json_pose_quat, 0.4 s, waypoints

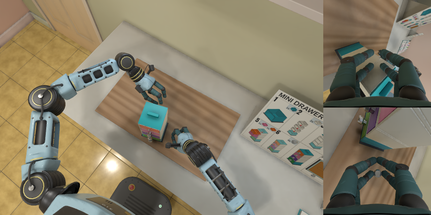R 474 -19 941, 29 50 -82, 76 40 51, 0, tips 18 -7 130, 19 6 130, -19 18 131, -19 -15 131. L 557 121 1037, -4 -72 -69, 16 -69 71, 12, tips 19 14 131, 19 -14 131, -19 -15 132, -19 15 131. Base. Camera 253 -73 1855, 31 19 -93, 51 -86 0
{"right": {"position": [0.474, -0.019, 0.941], "rotation": [0.008, 0.458, 0.836, 0.303], "gripper": 0.000, "thumb": [0.018, -0.007, 0.130], "index": [0.019, 0.006, 0.130], "middle": [-0.019, 0.018, 0.131], "ring": [-0.019, -0.015, 0.131]}, "left": {"position": [0.557, 0.121, 1.037], "rotation": [0.389, 0.917, 0.068, -0.052], "gripper": 0.012, "thumb": [0.019, 0.014, 0.131], "index": [0.019, -0.014, 0.131], "middle": [-0.019, -0.015, 0.132], "ring": [-0.019, 0.015, 0.131]}, "base": [0.000, 0.000, 0.000]}

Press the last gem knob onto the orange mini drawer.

{"right": {"position": [0.403, -0.009, 0.977], "rotation": [0.134, 0.271, 0.917, 0.259], "thumb": [0.018, -0.006, 0.130], "index": [0.019, 0.003, 0.129], "middle": [-0.019, 0.013, 0.130], "ring": [-0.019, -0.010, 0.129]}, "left": {"gripper": 0.013, "thumb": [0.019, 0.015, 0.131], "index": [0.019, -0.015, 0.131], "middle": [-0.019, -0.015, 0.131]}}
